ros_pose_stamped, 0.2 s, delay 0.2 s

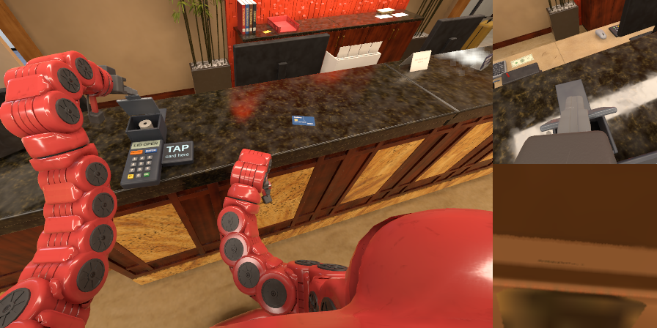R 525 -169 988, 0 0 -100, 0 -100 0, 80. L 796 140 1352, 72 -24 -65, -31 -95 0, 0. Camera 157 -21 1700, 61 -19 -77, -29 -96 0
right_pose: {position: {x: 0.5247, y: -0.1692, z: 0.9877}, orientation: {x: 1.000, y: 0.000, z: -0.001, w: 0.000}}
right_gripper: {position: 0.0800}
left_pose: {position: {x: 0.7961, y: 0.1398, z: 1.3518}, orientation: {x: 0.897, y: -0.145, z: 0.413, w: 0.064}}
left_gripper: {position: 0.0000}

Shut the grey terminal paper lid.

right_pose: {position: {x: 0.5260, y: -0.1696, z: 0.9872}, orientation: {x: 1.000, y: 0.000, z: -0.001, w: 0.000}}
left_pose: {position: {x: 0.7433, y: 0.1466, z: 1.3014}, orientation: {x: 0.906, y: -0.144, z: 0.392, w: 0.062}}
